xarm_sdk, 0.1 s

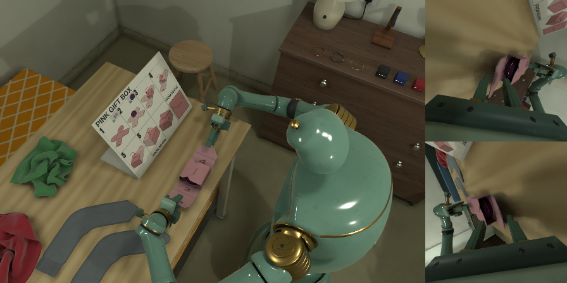R 495 -135 52, -1 83 -56, 1 -56 -83, 46. L 491 139 42, 0 -79 -61, 2 -61 79, 30. Base. Camera 194 560 1226, 21 -51 -84, -90 -44 4
right.set_servo_cartesian([495.1, -134.8, 52.3, -124.2, 0.1, 0.8])
right.set_gripper_position(357)
left.set_servo_cartesian([491.4, 139.3, 42.5, 127.8, 0.7, 0.6])
left.set_gripper_position(233)
base.move(0.0, 0.0, 0.0)

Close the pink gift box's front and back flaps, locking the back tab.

right.set_servo_cartesian([496.3, -122.0, 74.6, -123.2, 0.4, 0.8])
left.set_servo_cartesian([491.5, 120.1, 62.8, 126.8, 0.4, 0.6])
base.move(-0.1, 0.0, 0.0)
